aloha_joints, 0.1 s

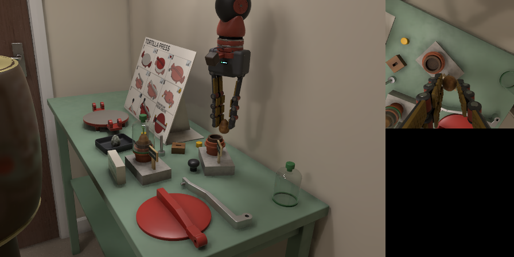R joints 35 32 34 78 -1 35 -39, 536 -361 145, 0 -1 -100, 6 -100 1, 26. Torso joints 414. Camera -172 -760 431, 76 54 -36, 59 -81 3
[0.619, 0.565, 0.586, 1.368, -0.011, 0.618, -0.674, 0.19, 0.414]

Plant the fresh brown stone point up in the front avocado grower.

[0.561, 0.573, 0.587, 1.364, 0.004, 0.617, -0.567, 0.17, 0.414]
